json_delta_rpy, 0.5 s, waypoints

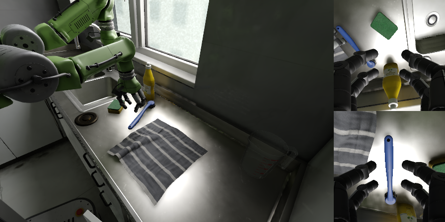R 529 145 110, 9 6 -99, -62 79 -1, 39, tips 18 -28 146, 18 28 146, -18 28 146, -18 -28 146. L 508 325 250, 7 3 -100, -4 100 2, 36, tips 18 26 147, 18 -26 147, -18 -26 147, -18 26 147. Camera 380 -439 513, 40 71 -59, 89 -46 5

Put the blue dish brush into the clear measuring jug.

{"right": {"position": {"x": 0.0, "y": 0.0, "z": 0.2}, "grip": 0.32, "index": {"index_x": 0.0, "index_y": 0.4, "index_z": 0.1}, "middle": {"middle_x": 0.0, "middle_y": 0.4, "middle_z": 0.1}, "ring": {"ring_x": 0.0, "ring_y": -0.4, "ring_z": 0.1}}, "left": {"position": {"x": -13.6, "y": 13.4, "z": -13.5}, "rotation": {"roll": 2.9, "pitch": 1.5, "yaw": -36.4}, "thumb": {"thumb_x": 0.0, "thumb_y": 0.2, "thumb_z": 0.0}, "index": {"index_x": 0.0, "index_y": -0.4, "index_z": 0.4}, "middle": {"middle_x": 0.0, "middle_y": -0.4, "middle_z": 0.4}, "ring": {"ring_x": 0.0, "ring_y": 0.4, "ring_z": 0.4}}}
